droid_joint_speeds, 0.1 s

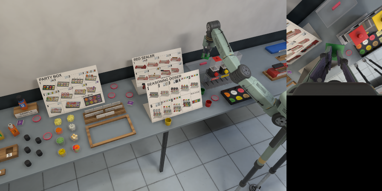R joints -42 120 89 41 -114 -105 32, 840 175 1110, 11 -8 -99, -60 -80 0, 14. Torso joints 610. Base. Camera -274 1109 2107, 64 -25 -72, -36 -93 0

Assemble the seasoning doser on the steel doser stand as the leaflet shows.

[0.00, 0.01, -0.02, -0.03, 0.00, -0.02, 0.06, 0.90, 0.000, 0.000, 0.000, 0.00]
